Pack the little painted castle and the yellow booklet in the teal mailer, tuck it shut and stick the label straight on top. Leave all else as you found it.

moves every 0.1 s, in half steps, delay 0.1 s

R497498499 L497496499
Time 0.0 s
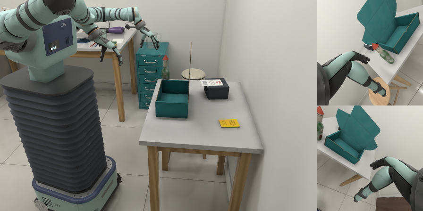C530 R447603520500600500594500466081t513490603i518589604m503590605e424529460 L486616610500600500406500535080t513510603i518411604m503410605e410580669

hold
R498502501501498502500
R500508504502494505500
R500516509504490509500e505512496
R499524513508488514500e505514496
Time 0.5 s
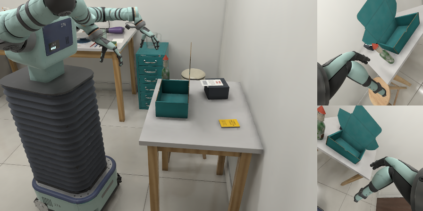C530 R447605521497600501595504468081t513490603i518589604m503590605e425531459 L486616610500600500406500535080t513510603i518411604m503410605e411580669

R501530517510484517500e507520490
R499534522513480520500e509528490
R495540528521480523500e509536485
R488540536529480526500e509544481
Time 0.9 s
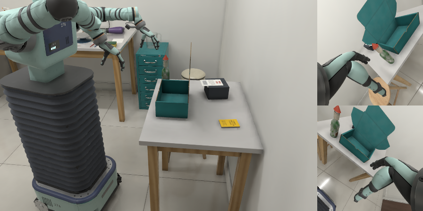C530 R447613526481598508596520482081t513490603i518589604m503590605e427537457 L486616610500600500406500535080t513510603i518411604m503410605e410580669

R470534551544486535500e507558473
R446512570563498548500e503576457
R427472583578514562500e495590450
R425432582586526571500e486598443
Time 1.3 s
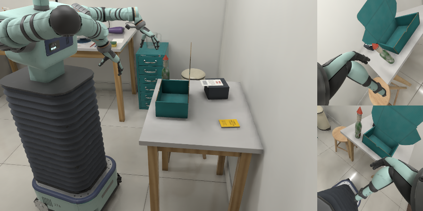C530 R437617540452578541585552502081t513490603i518589604m503590605e428552449 L486616610500600500406500535080t513510603i518411604m503410605e410580669

R441396568590536578500e475606443
R469366544592542584500e462612440
R506348513596548587500e450614441
R542346472597552590500e435618443
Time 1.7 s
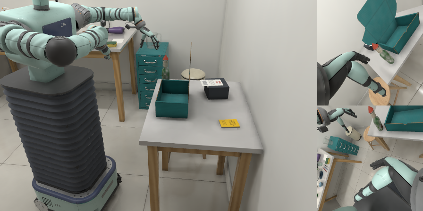C530 R427595554443512581553581525081t513490603i518589604m503590605e423568440 L486616610500600500406500535080t513510603i518411604m503410605e410580669

R573358428596556593500e421618450
R597386384593558596500e408614456
R611426346590560598500e396606463
R610472315586562600500e386596470
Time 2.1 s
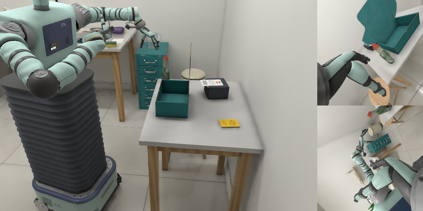C530 R444563540501431573516572568081t513490603i518589604m503590605e407590428 L486616610500600500406500535080t513510603i518411604m503410605e410581669

R600514298583560599500e385580477
R589548296579558598500e399556484
R577572304575554600500e420532488
R558584316575550596500e440514489
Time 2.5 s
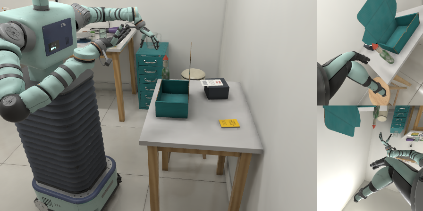C530 R473567491583444502515526595081t513490603i518589604m503590605e380606420 L486616610500600500406500535080t513510603i518411604m503410605e410581669

R535590333575548589500e454504490
R507594353573546586500e458498490
R479592374569542581500e460496489
R455586395567538575500e462494488
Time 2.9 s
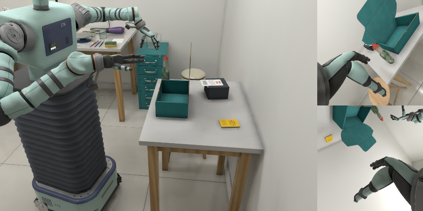C530 R480590455590518460542494591081t513490603i518589604m503590605e370605417 L486616610500600500406500535080t513510603i518411604m503410605e410580669

R439574418562534571500e465492489
R431560439557530564500e469490490
R427544454552526558500e470488492
R424532466546522554500e473486493
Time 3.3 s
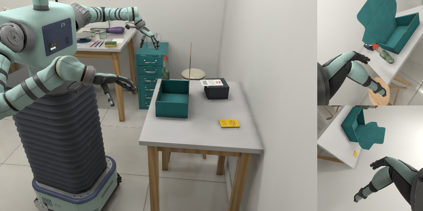C530 R466609438555575463567486572081t513490603i518589604m503590605e362604415 L486616610500600500406500535080t513510603i518411604m503410605e410581669

R426520476541518547500e475486494
R430510485536516541500e480488494
R436502489530512537500e482488493
R444496492525508531500e484486494
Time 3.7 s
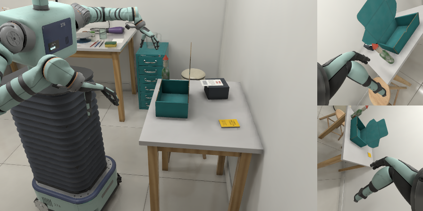C530 R449614434522596483580492560081t513490603i518589604m503590605e356601414 L486616610500600500406500535080t513510603i518411604m503410605e410580669

R452492495522506525500e487488495
R460490498518504520500e489492496
R469490499511502515500e494494496
R478492499507502510500e495494498
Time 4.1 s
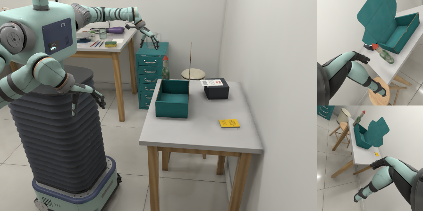C530 R439613433504600497583498556081t513490603i518589604m503590605e353600413 L486616610500600500406500535080t513510603i518411604m503410605e411581669

R487496501505502506500e497496499
R494496501
hold
hold
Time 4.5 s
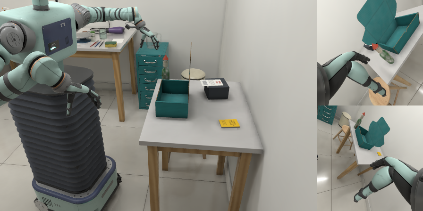C530 R437613433500600500583500555081t513490603i518589604m503590605e353599413 L486616610500600500406500535080t513510603i518411604m503410605e411580669

hold
hold
R498496501
R496494502
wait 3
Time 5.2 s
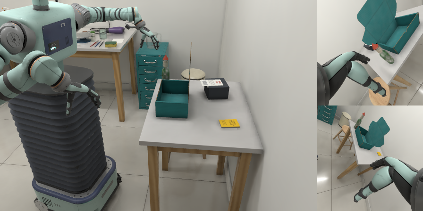C530 R436612433500600500583500555081t513490603i518589604m503590605e353599413 L486616610500600500406500535080t513510603i518411604m503410605e410580669

Rt500505501i500495501m500495500 L502504499491498500500t500495501i500505501m500505500
L506510499483494501500
Ri500495501m500495500 L509516500475492502500i500505501m500505500
Rt500505501m500499500 L511520500470492500500t500495501m500501500
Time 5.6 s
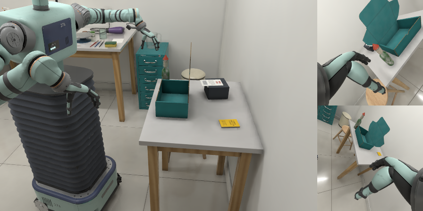C530 R436612433500600500583500555078t513494604i518584605m503585605e353599413 L487618609499600491405502532078t513506604i518416605m503415605e409583669

Rt500511501i500493501m500497500 L513522499466490502500t500489501i500507501m500503500
Rt500503500i500499500m500499500 L514524498466490502500t500497500i500501500m500501500
Rt500507501i500496501m500497500 L514526498466490502500t500494501i500504501m500503500
Rt500495499i500503499m500499500 L513524499466490502500t500505499i500497499m500501500
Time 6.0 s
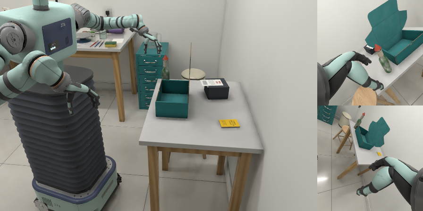C530 R436612433500600500583500555068t513501605i518580606m503583605e353599413 L491624608499593463403508522068t513499605i518420606m504417605e405597665

L513524499466490502500
L513524499465490500500m500499500
L512524497465490500500e486558469
L512526497466490502500e490554467
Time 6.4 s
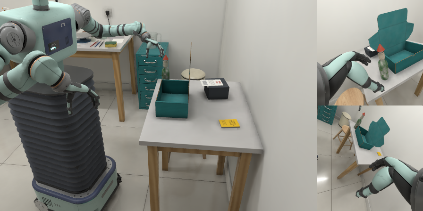C530 R436612433500600500583500555073t513497604i518582605m504582605e353599413 L494629607502582442402512514072t513503604i518418605m504418605e402605662

L513526499466490502500t500501500e492550467
L514526498466488502500e493548464
L512526497466488502500e494546461
L511526495468490501500e495544460
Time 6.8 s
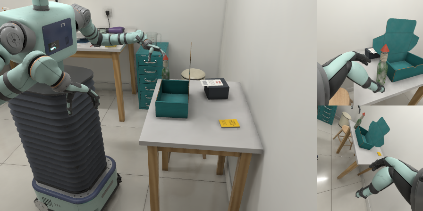C530 R436612433500600500583500555073t513497604i518583605m504582605e353599413 L497636606507561421401512501074t513504604i518417605m504417605e399619652

R497498499 L512526497468490501500e499544459
L514526496466490502500e502542455
L514526496466490502500e503538453
L511526495467490504500e505536452
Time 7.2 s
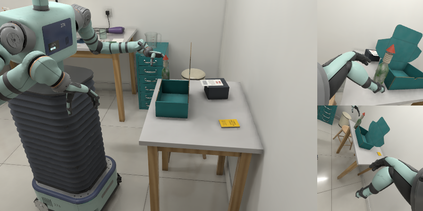C530 R436612433500600500583500555073t513497604i518583605m504582605e353599413 L501641604512539409401510491074t513504604i518417605m504417605e400628642

L512526497467490504500
L512526497466490502500
L513526494468490501500
L513526494469490503500
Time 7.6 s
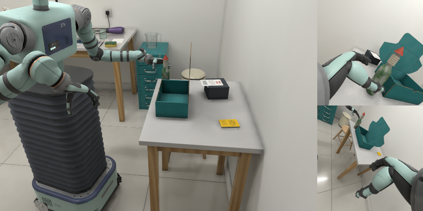C530 R436612433500600500583500555073t513497604i518583605m504582605e353599413 L504647603518515403402504482074t513504604i518417605m504417605e402635631

L509520496475492502500
L505514498483494501500
L502506499489496500500
hold
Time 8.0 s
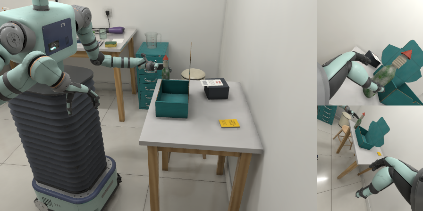C530 R436612433500600500583500555073t513497604i518583605m504582605e353599413 L506650602523500403403500477074t513504604i518417605m504417605e403638625

hold
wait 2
L498496501
L498494501
hold
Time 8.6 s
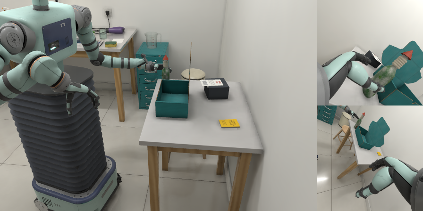C530 R436612433500600500583500555073t513497604i518583605m504582605e353599413 L506650602523500403403500477074t513504604i518417605m504417605e403638625

hold
hold
L501500482t500494500i500506500m500505500
L504502461
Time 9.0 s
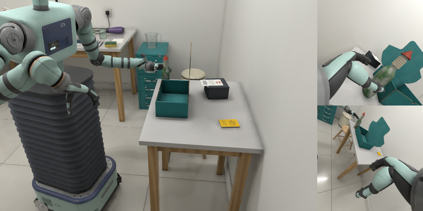C530 R436612433500600500583500555073t513497604i518583605m504582605e353599413 L506650601523500403403500477072t513503604i518419605m504418605e403638624

L509500448t500495500i500506500m500505500
L510500445t500495500i500506500m500505500
L509498452t500494500i500506500m500505500
L508498459i500506500m500505500
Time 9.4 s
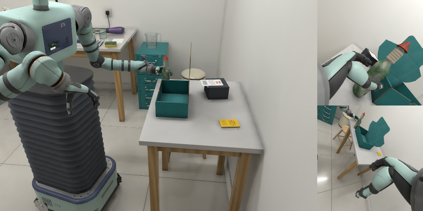C530 R436612433500600500583500555073t513497604i518583605m504582605e353599413 L509651589523500403403500477057t513496604i518427605m504425605e405640619

L504496479t500495500i500506500m500505500
L499496494t500495500i500505500m500505500
Lt500495500i500505500m500505500
Lt500495500i500505500m500505500
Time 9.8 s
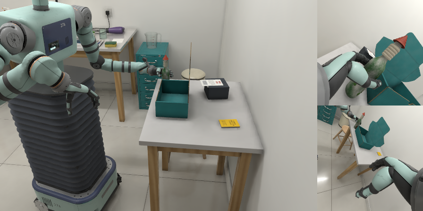C530 R436612433500600500583500555073t513497604i518583605m504582605e352599413 L509651586523500403403500477045t513490604i518433605m504431605e405640618

Lt500496500i500499500m500505500
Lt500496500i500499500m500505500
Lt500496500i500498500m500505500
Lt499500500i500501500m500501500
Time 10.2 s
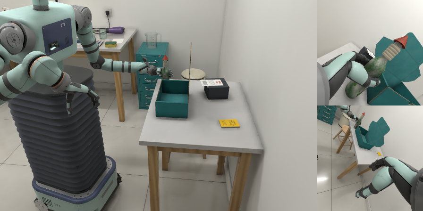C530 R436612433500600500583500555073t513497604i518583605m504582605e352599413 L509651586523500403403500477040t513487604i518433605m504435605e405640618

Lt500491499i500506500m500503499
Lt501482496i500512498m500506498
Lt502475494i500515497m500508498
Lt502477494m500508498
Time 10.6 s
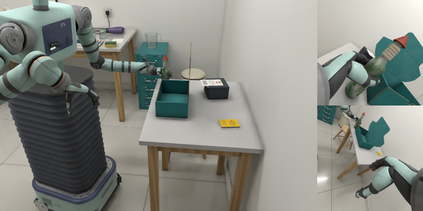C530 R436612433500600500583500555073t513497604i518583605m504582605e352599413 L509651586523500403403500477035t513484604i518436605m504436605e405640618

Lt502476494i499516497m500511498
Lt502477494
hold
Lm500510497
L498494501
L498476501
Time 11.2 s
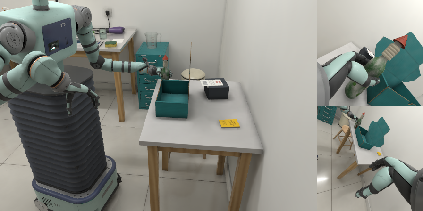C530 R436612433500600500583500555073t513497604i518583605m504582605e352599413 L509651586523500403403500477034t513484604i517437605m503437606e405640618

L500456500503502501500
L501450493512502503500
L500454485525500506500
L500464480530500508500
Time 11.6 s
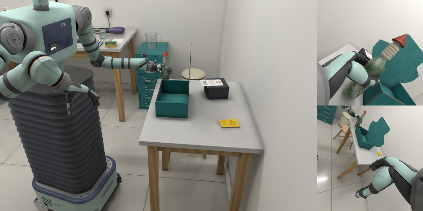C530 R436612433500600500583500555073t513497604i518583605m504582605e352599413 L510643585522507403403499478034t513484604i517437605m503437605e404637627

L501472478533502510500
L501476478535502509500
L501478478536502506500
L502478479536502506500
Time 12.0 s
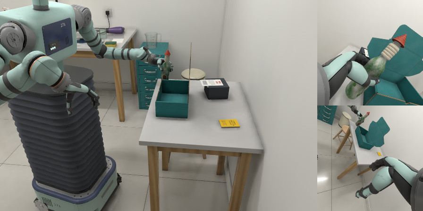C530 R436612433500600500583500555073t513497604i518583605m504582605e352599413 L510638580520533408402498478034t513484604i517437605m503437605e410628640

L503478481536502506500
L504480480536500506500
L504482480536500508500
L504482480536502506500
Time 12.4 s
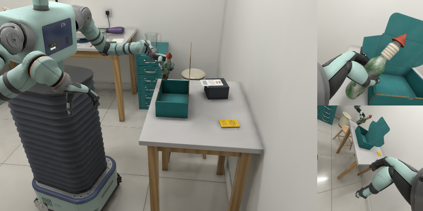C530 R436612433500600500583500555073t513497604i518583605m504582605e352599413 L511636576517558420402499479035t513484604i517437605m503437605e418626639

L504482479536504506500
L505482476536502506500
L506484473535502504500
L508488470535504504500
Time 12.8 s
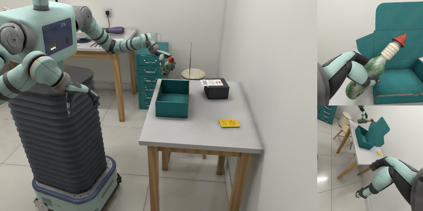C530 R436612433500600500583500555073t513497604i518583605m504582605e352599413 L513633571513578439402500480035t513484604i517437605m503437605e430622637

L511492466537504503500
L514494463537502503500
L518496457537502503500
L518502448536502502500
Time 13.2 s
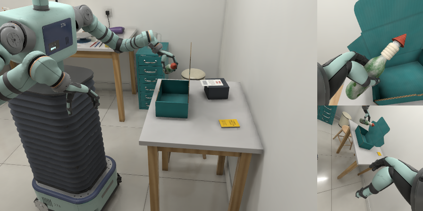C530 R436612433500600500583500555073t513497604i518583605m504582605e352599413 L516633564509592462402502482035t513484604i517437605m503437605e444619628

L520510441535502500500
L520518432536502497500
L518522428535502495500
L514522437527502497500
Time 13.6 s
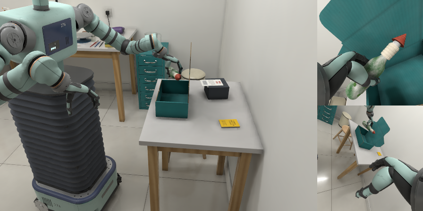C530 R436612433500600500583500555073t513497604i518583605m504582605e352599413 L521637551509599489401507485035t513484604i517437605m503437605e454617609

L509518452518500496500
L502508475510500498500
hold
hold
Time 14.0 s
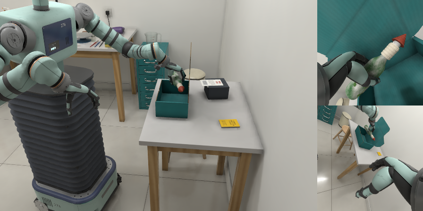C530 R436613432500600500583500555073t513497604i518583605m504582605e352599413 L523641542510599502402510486035t513484604i517437605m503437605e457617601

hold
hold
hold
L503518501502502499500t500476493
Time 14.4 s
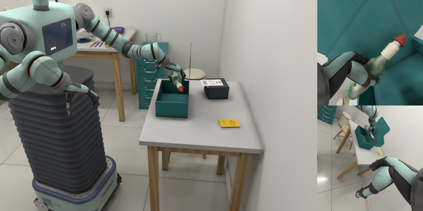C530 R436612433500600500583500555073t513497604i518583605m504582605e352599413 L523641543510599502402510486035t513484604i517437605m503437605e457617601

L506544499504504500500
L508564499
L508576499502502499500e497504497
L505574502e498504495
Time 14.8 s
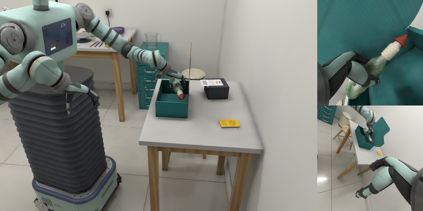C530 R436612433500600500583500555073t513497604i518583605m504582605e352599413 L525655542510599504401511488034t512484604i517437605m503436606e456618601

L505562502e496504491
L503544501e498504490
L500528500
L499512503
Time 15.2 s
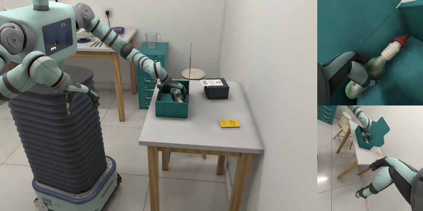C530 R436613433500600500583500555073t513497604i518583605m504582605e352599413 L526667542510599504401511489034t512484604i517437605m503436606e455619599

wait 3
L498496501t501488498i500508499m500505499
Lt499500500i500501500m500501500
Lt500501500i500499500m500499500
Lt500501500i500498500m500498500
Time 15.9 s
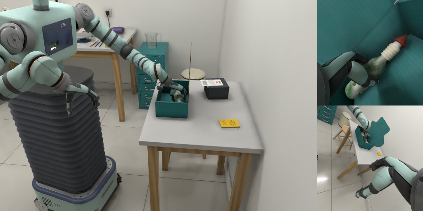C530 R436612433500600500583500555073t513497604i518583605m504582605e352599413 L526667542511599504401511489037t511486604i517436606m503436606e455619599

Lt500501500i500498500m500498500
Lt500502500i500497500m500497500
Lt501508500i500492500m500493500
Li500493500
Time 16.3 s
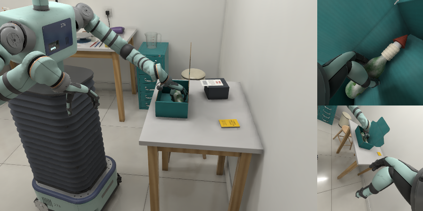C530 R436612433500600500583500555073t513497604i518583605m504582605e352599413 L526667542511599504401511489042t511488604i517433606m503433606e455619599

Lt501505500i500496500
Lm501498499
R496504491 L499486503
R494518472 L496466502
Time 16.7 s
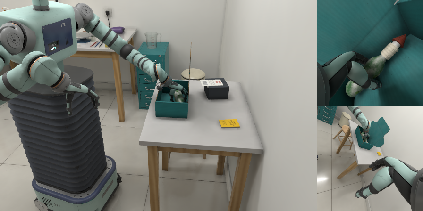C530 R436613432500600500583500555073t513497604i518583605m504582605e352599413 L526667542511599504401511489053t512494604i517427606m503428605e455619599

R491536449 L492442501
R484550430e489530516 L490422502
R482556420500500500500e493532518 L488412503500504500500
R482558416e500528515 L485408505501510502500
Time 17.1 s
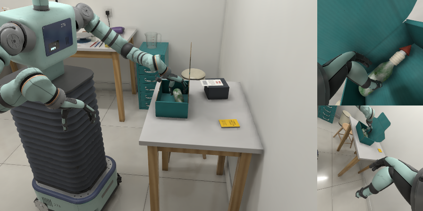C530 R434624417500600501583499556073t513497604i518583605m504582605e349605416 L524651542511599504401511490054t513494604i517427606m504427605e456617602

R482558416e508522512 L482422508501518502500
R482560416e513518510 L480450509501528502500
R483558418e521514508 L478468510502534504500
R483558418498502501500e530510504 L476476511502536504500
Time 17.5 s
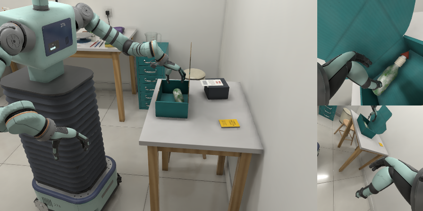C530 R430638398500600501583499556073t513497604i518583605m504582605e351609419 L520639543510599502401510509054t513494604i517427606m504427605e457614609

R484558415e539506500 L478476510501536502500
R485556417 L480476509501534502500
R487550427 L478476510502534504500
R490536443 L479474512502536504500
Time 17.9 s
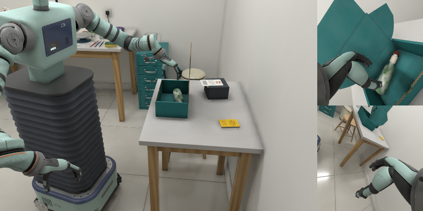C530 R427651380500600502583499555073t513496604i518583605m504582605e361608418 L515634545509600501407508536054t513494604i517427606m504427605e457611618

R492520467 L479474512502536504500
R494506487 L478476510500536504500
L478476510499534503500
L478474510501534502500
